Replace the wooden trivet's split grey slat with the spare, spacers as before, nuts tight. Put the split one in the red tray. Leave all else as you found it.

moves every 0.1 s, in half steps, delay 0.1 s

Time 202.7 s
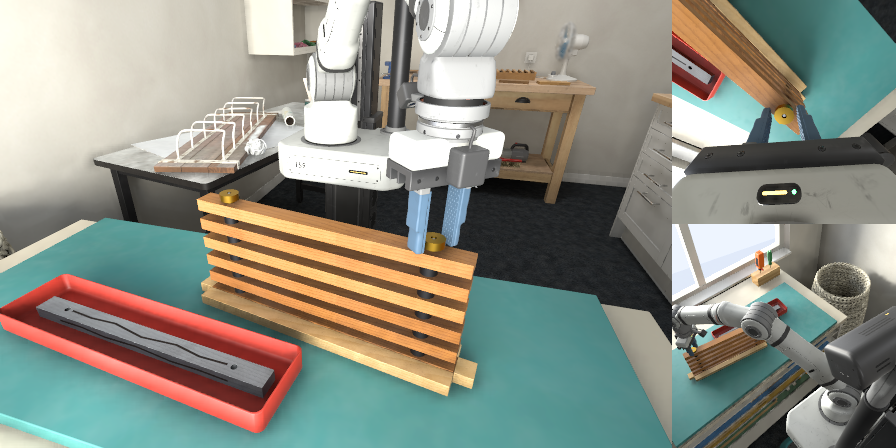C527 R526555350500600500591500541036e510467437

R502498501500392500500
R501498503500388500500
R499500502500386500500
R498500499500386500500
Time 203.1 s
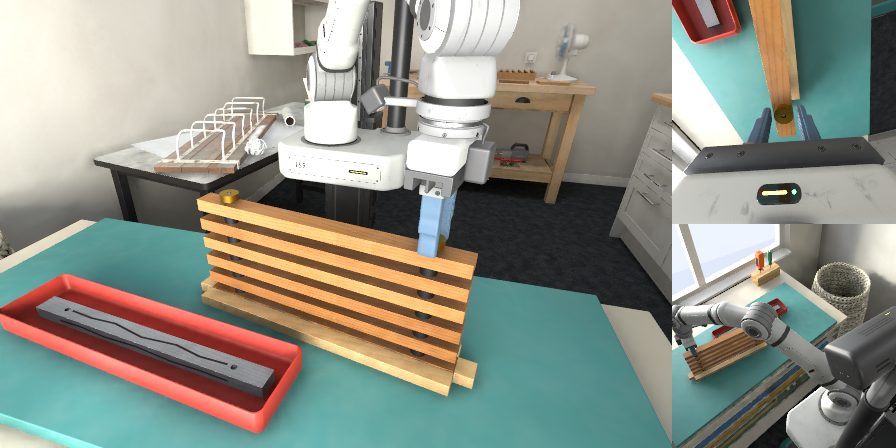C527 R527555350500600500541500591036e510467437

R500500500500388500500
R500500500500388500500
R500498500500388500500
R500500500502388501500
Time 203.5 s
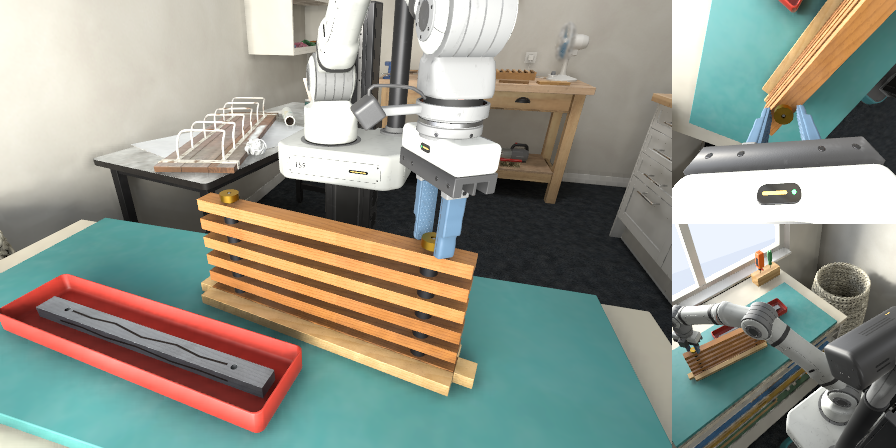C527 R527555350500600500459500591036e510467437

R502500501502388501500
R502500501500386500500
R500498500500386500500
R497498501500388500500
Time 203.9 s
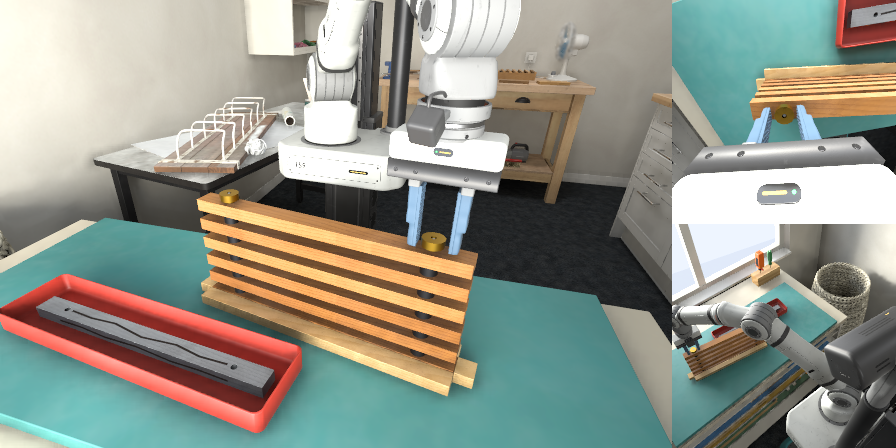C527 R527555350500600500402500521036e510467437

R500500500500388500500
R500500500500388500500
R502500501500388500500
R500500500500388500500
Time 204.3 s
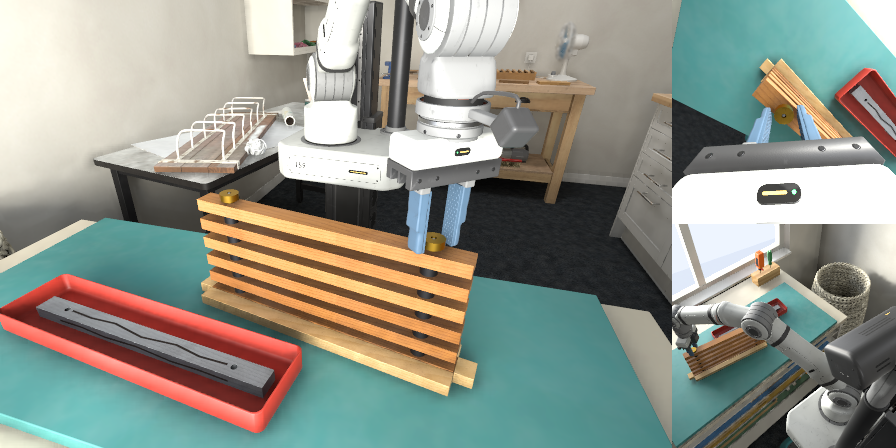C527 R527555350500600500419500442036e510467437

R499500502500386500500
R499500502500386500500
R500498500500388500500
R500498500499388502500
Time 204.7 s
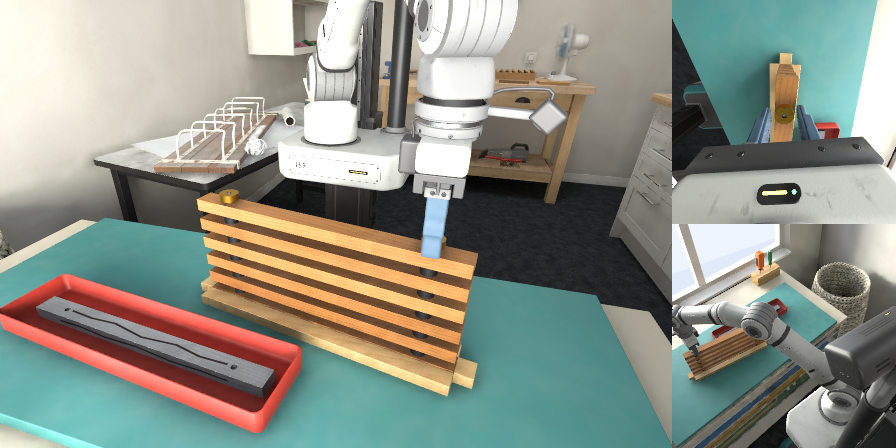C527 R526555350501600500479500402036e510467437

R500500500499388502500
R502500501500388500500
R500500500502388501500
R500500500500388500500
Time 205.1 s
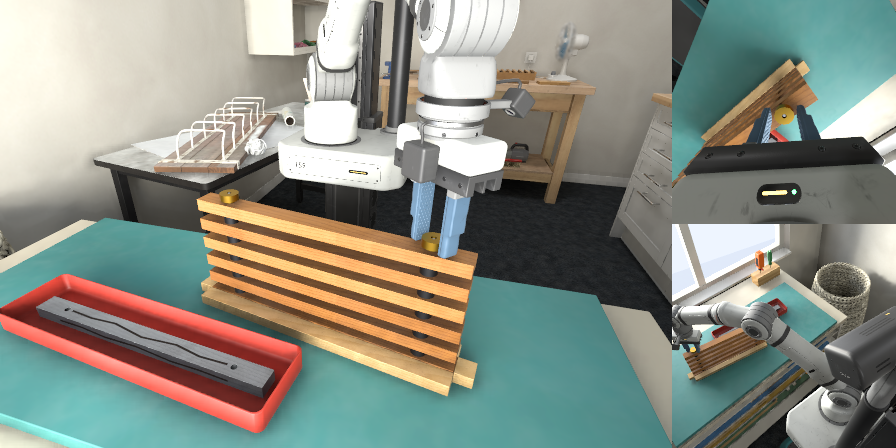C527 R527555350500600500558500419036e510467437

R500500500500386500500
R499498502500394500500
R500498500500434500500
R500500500500476500500
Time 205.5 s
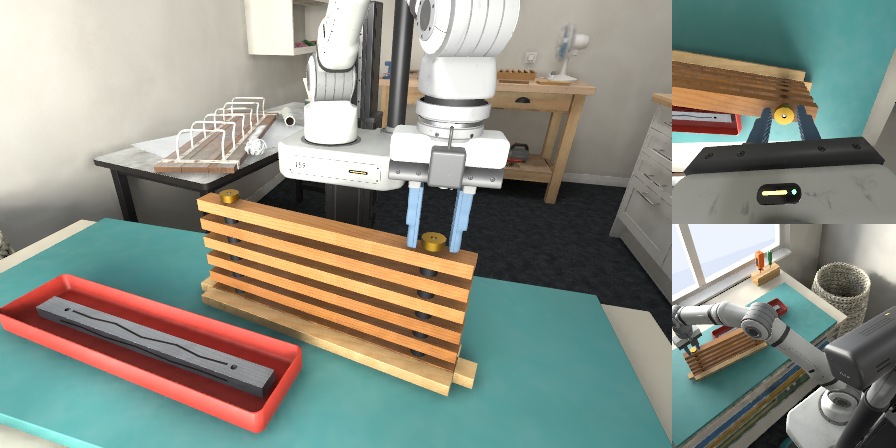C527 R527555350500600500599500487036e510467437

hold
R500500500500500500464
hold
hold
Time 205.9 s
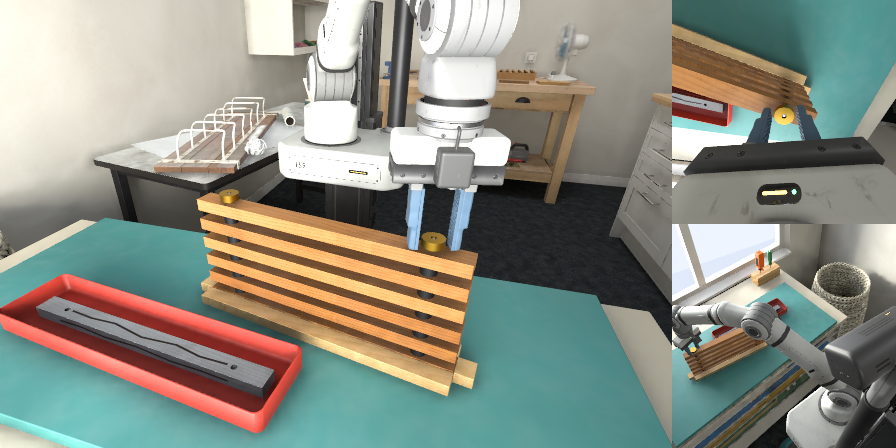C527 R527555350500600500600500498034e510467437

hold
hold
hold
R500500500500548500500
R500500500500594500500
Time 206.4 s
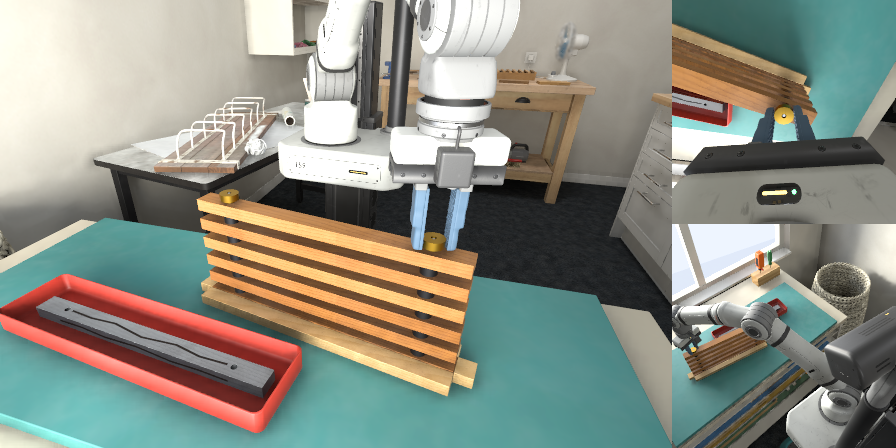C527 R527555350500600500600500494027e510467437

R500500500500612500500
R500500500500612500500
R500500500500612500500
R500500500498612499500
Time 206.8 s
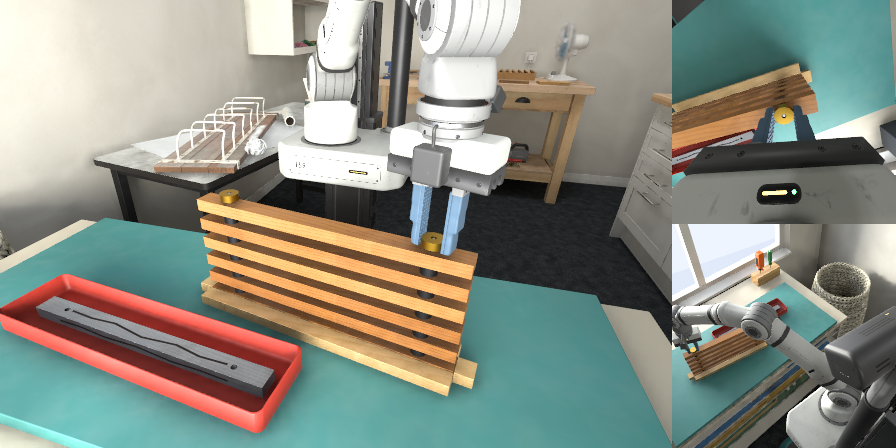C527 R527555350500600500564500423027e510467437

R500500500498612499500
R500500500500612500500
R500500500500614500500
R500500500499614502500
